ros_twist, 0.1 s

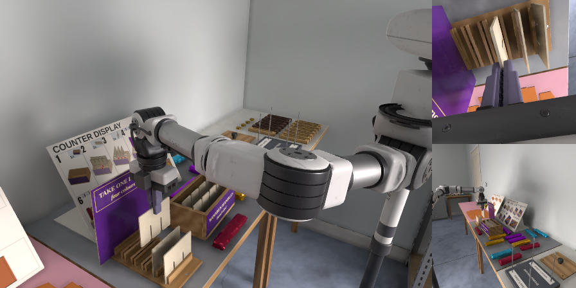R 781 -45 171, 0 0 -100, -85 52 0, 2. Base. Camera 641 597 633, -1 -91 -40, -100 -1 3

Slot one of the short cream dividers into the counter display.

twist: {linear: {x: -0.035, y: -0.064, z: 0.057}, angular: {x: 0.00, y: -0.01, z: -0.52}}
gripper: {position: 0.000}
cmd_vel: {linear: {x: 0.000, y: 0.000}, angular: {z: 0.00}}
